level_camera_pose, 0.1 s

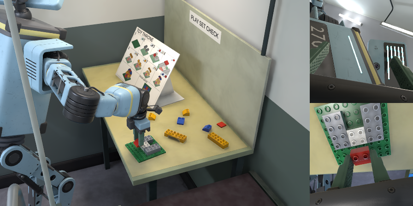R -64 926 1157, 0 100 -1, 51 -1 -86, 30. L -525 747 1593, 58 -57 -58, 12 -65 75, 110. Base. Camera 987, 0 54 84, 100 0 0
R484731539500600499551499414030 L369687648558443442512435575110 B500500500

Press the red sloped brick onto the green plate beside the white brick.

R484732539500600499550500413000
